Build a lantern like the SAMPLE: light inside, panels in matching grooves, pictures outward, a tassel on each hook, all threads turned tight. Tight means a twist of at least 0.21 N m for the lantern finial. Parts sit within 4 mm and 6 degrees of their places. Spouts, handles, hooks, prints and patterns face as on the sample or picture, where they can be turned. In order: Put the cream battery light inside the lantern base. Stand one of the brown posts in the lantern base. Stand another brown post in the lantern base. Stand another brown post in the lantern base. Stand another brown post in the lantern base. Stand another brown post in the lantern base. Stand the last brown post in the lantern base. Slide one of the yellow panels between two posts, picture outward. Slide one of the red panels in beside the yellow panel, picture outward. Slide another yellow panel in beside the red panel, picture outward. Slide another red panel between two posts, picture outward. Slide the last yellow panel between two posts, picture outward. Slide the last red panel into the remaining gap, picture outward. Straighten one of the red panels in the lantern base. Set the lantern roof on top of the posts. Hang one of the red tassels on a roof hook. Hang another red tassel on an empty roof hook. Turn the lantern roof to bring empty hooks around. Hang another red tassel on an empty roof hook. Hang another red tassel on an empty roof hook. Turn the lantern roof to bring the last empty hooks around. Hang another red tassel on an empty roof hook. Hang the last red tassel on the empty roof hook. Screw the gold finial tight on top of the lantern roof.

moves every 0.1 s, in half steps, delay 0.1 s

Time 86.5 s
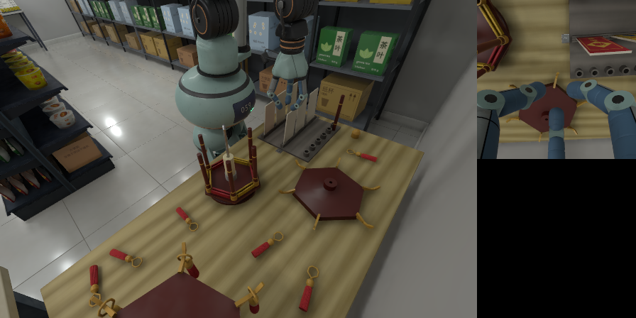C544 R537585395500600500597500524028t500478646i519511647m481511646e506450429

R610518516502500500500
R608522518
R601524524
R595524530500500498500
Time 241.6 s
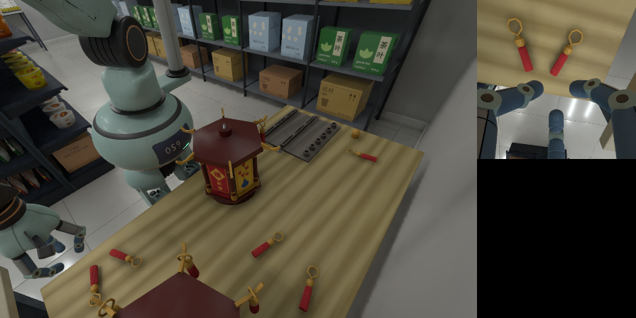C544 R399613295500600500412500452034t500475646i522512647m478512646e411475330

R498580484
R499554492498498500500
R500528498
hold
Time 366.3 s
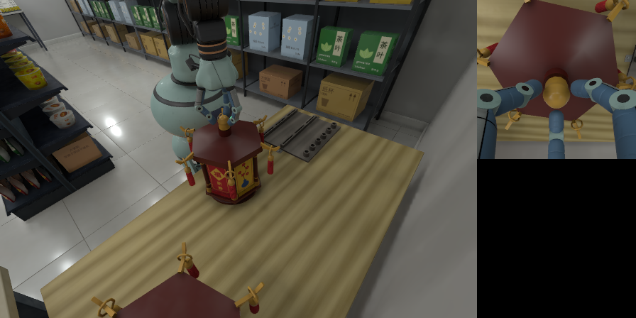C544 R485576367500600500587500549037t500474647i523513647m477513647e469446420

R500500500500398500500
R500500500500396500500
R500500500500398500500
R500500500500404500500
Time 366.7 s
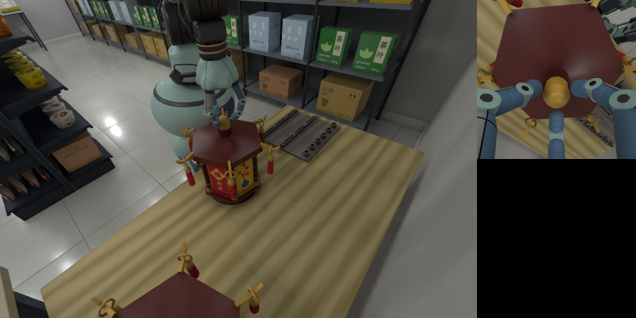C544 R485576367500600500528500596037t500474647i523513647m477513647e469446420

R500500500500440500500
hold
hold
R500500500500500500500
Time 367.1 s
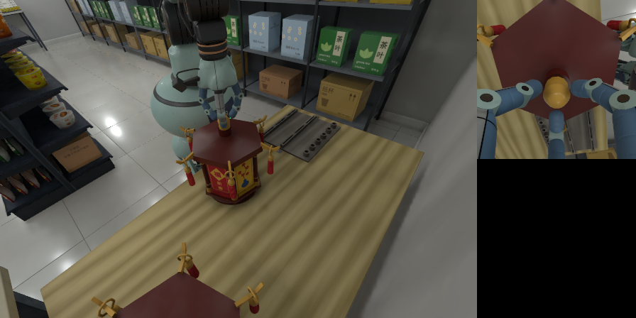C544 R485576367500600500491500600037t500474647i523513647m477513647e469446420

hold
Rt500506500i495497500m505497500
hold
R500500500500502500500t500506500i495497500m505497500
Rt500506500i495497500m505497500
R500500500500504500500t500506500i495497500m505497500
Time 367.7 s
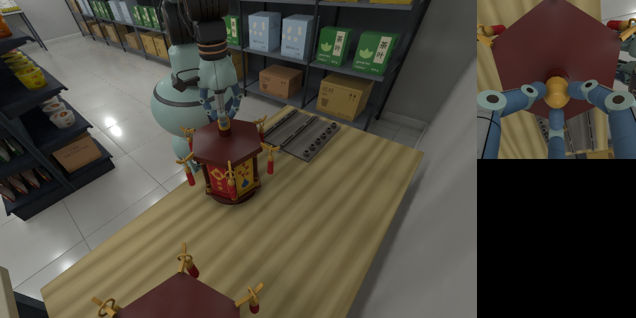C544 R485576367500600500492500600026t500480647i518511647m482510647e469446420

R500502500t500502499i499499499m501499499
R500506500500510500500t500506497i493495496m507496496
R500506502500546500500i492495495m508495495
R500504500500584500500t500506497
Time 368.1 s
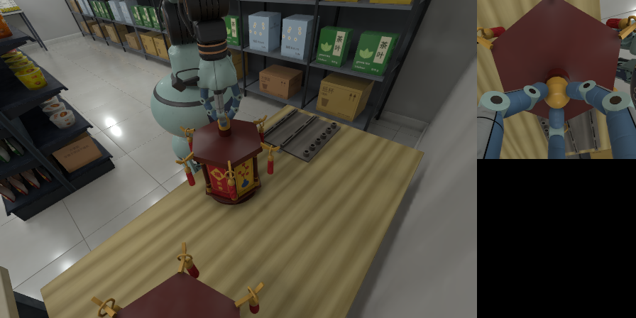C544 R485576367500600500501500600023t500481647i517510647m484510647e469446420

R500504500500600500500m506496497
R500504500500604500500
R500502500500604500500
R500502500500604500500
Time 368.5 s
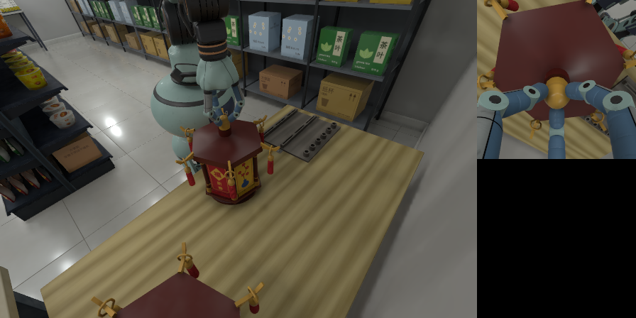C544 R485576367500600500568500573022t500481646i517509646m484510646e469446420

R500504500500604500500
R500502500500604500500
R500502500500604500500
R500502500500604500500
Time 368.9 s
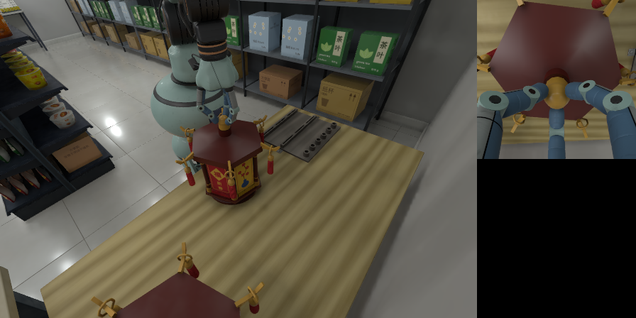C544 R485576367500600500600500504022t500481646i517509646m484510646e469446420

R500502500500602500500i492497497m506495497
R500502500500604500500
R500502500500604500500
R500502500500604500500
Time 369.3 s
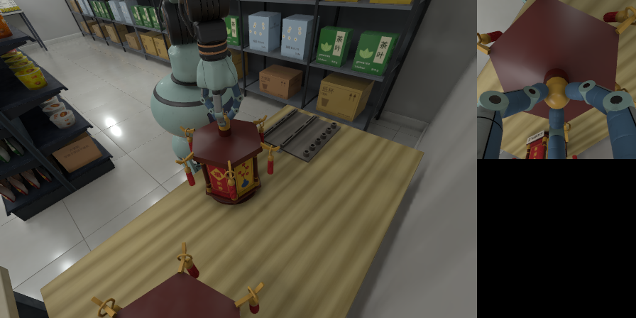C544 R485576367499600500574500432022t500481646i517510646m484510646e469446420

R500502500500604498500
R500502500500604498500
R500502500500604500500
R500502500500602500500
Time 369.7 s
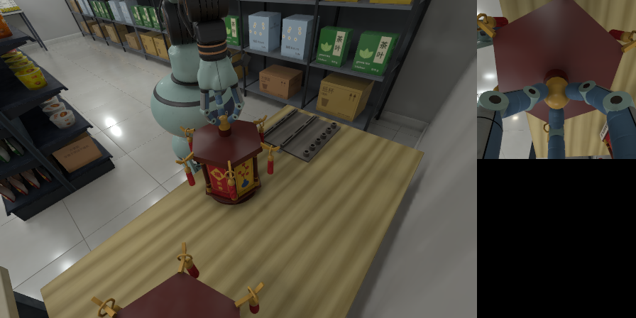C544 R485576367500600500505500400022t500481646i517510646m484509646e469446420

R500502500500602500500
R500502500500602500500
R500502498500604500500
R500502498500604500500
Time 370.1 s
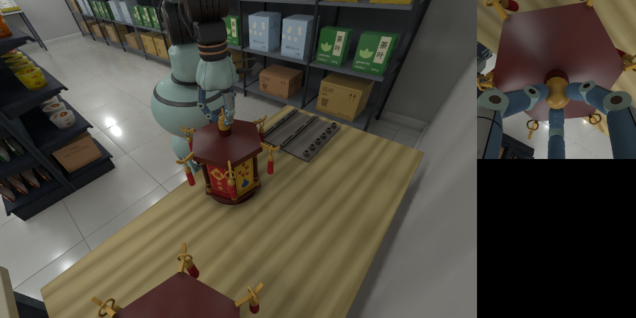C544 R485576367500600500433500425022t500481646i517510646m484509646e469446420

R500502500500604500500
R500502500500604500500
R500502500500604500500
R500502500500602500500
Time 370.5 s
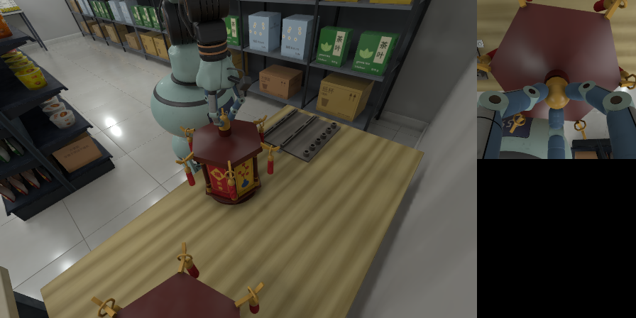C544 R485576367500600500400500494022t500481647i517510646m483509646e469446419

R500502500500604500500
R500502500500604500500
R500502500500606500500
R500502500500598500500
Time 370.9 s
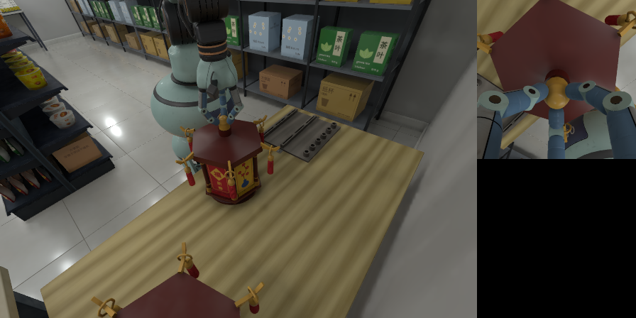C544 R485576367500600500425500566022t500481646i517510646m483509646e469446420

R500502500500560500500
hold
hold
hold
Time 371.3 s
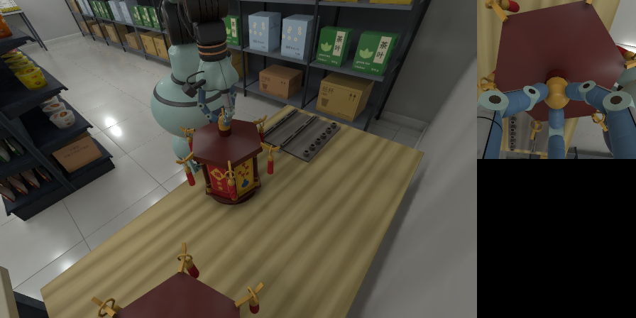C544 R485576367500600500454500589022t500481646i517510646m483509646e469446420

Rt500503499i496498499m503498499
R500500500500498502500t500499500i499500500m501500500
R500500500500496502500t500498500i502501500m498501500
R500500500500488500500t500496500i504502500m496502500
R500500500500454500500t500494500i505503500m495503500
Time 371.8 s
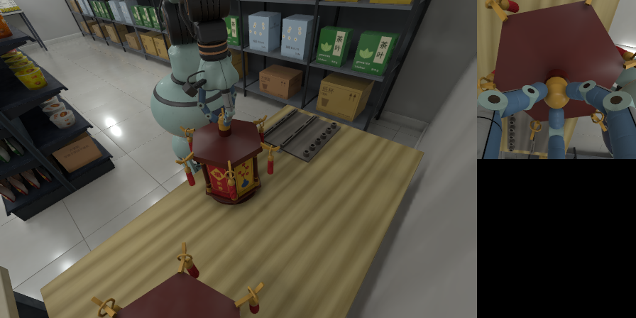C544 R485576367499600500452500588025t500479647i518511647m482510647e469446420

R500500500500416500500
R500500500500400500500
R500500500500396500500
R500500500500398500500
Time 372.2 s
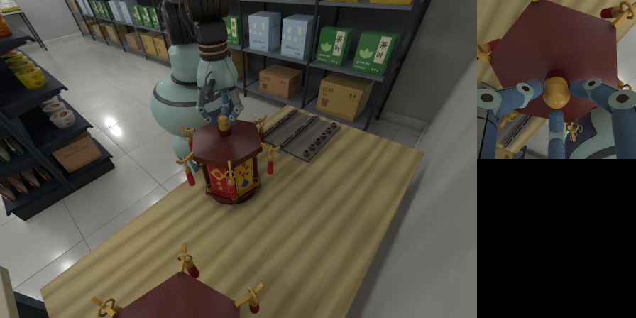C544 R485576367499600500410499544036t500474647i522513647m478513647e469446420

R500500500502396500500
R500500500502398500500
R500500500500398500500
R500500500500398500500
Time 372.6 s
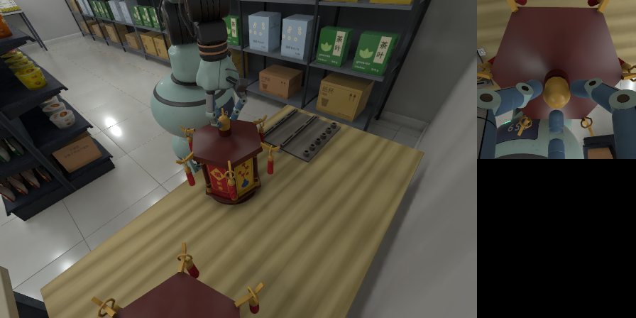C544 R485576367499600500405499467036t500474647i522513647m478513647e469446420

R500500500500398500500
R500500500500398500500
R500500500500396500500
R500500500502396500500
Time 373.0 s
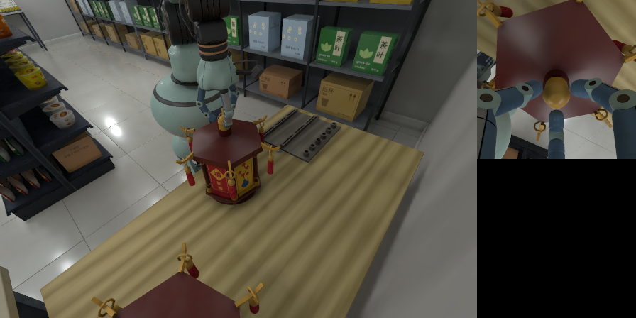C544 R485576367499600500456499410036t500474647i522513647m478513647e469446420

R500500500502396500500
R500500498500396500500
R500500500500396500500
R500500500500396500500
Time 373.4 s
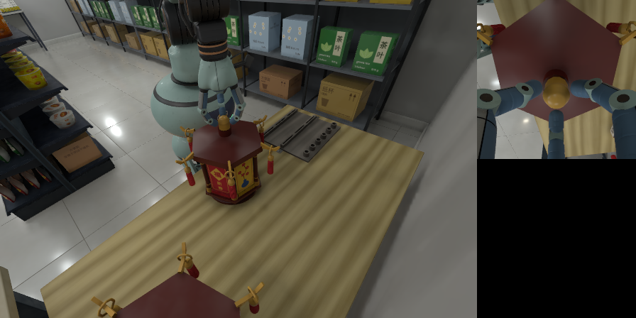C544 R485576367499600500532500405036t500474647i522513647m478513647e469446420

R500500500500396500500
R500500500500396500500
R500500500500396500500
R500500500500398500500
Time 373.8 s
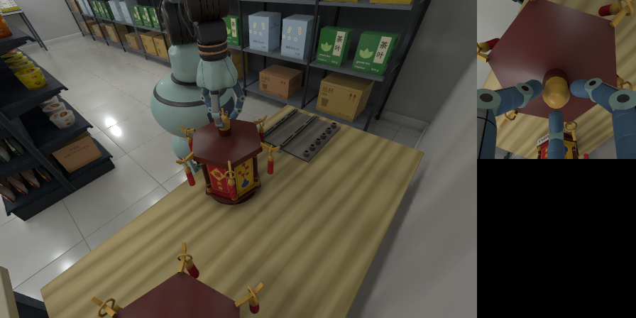C544 R485576367500600500589500455036t500474647i522513647m478513647e469446420

R500500500500396500500
R500500500500396500500
R500500500500398500500
R500500500500396500500
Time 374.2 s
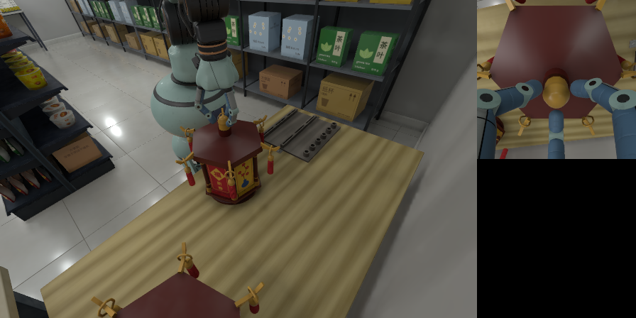C544 R485576367500600500595500531036t500474647i522513647m478513647e469446420

R500500500500396500500
R500500500500396500500
R500500500500398500500
R500500500500398500500
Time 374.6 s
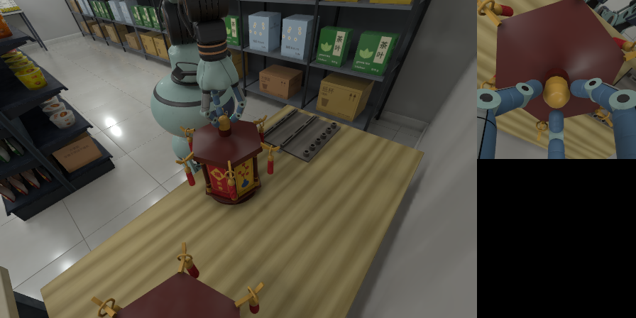C544 R485576367500600500545500589036t500474647i522513647m478513647e469446420

R500500500500406500500
R500500500500440500500
hold
hold
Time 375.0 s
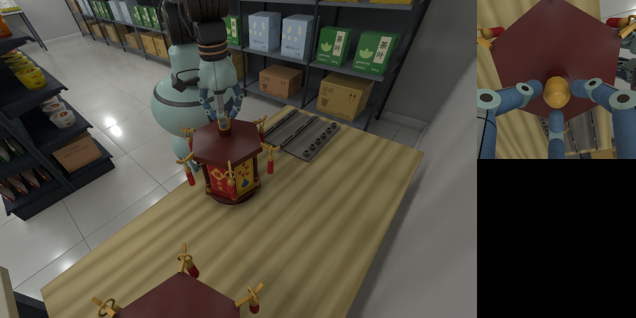C544 R485576367500600500491500600036t500474647i522513647m478513647e469446419

R500500500498500500500
hold
R500500500500500500500
hold
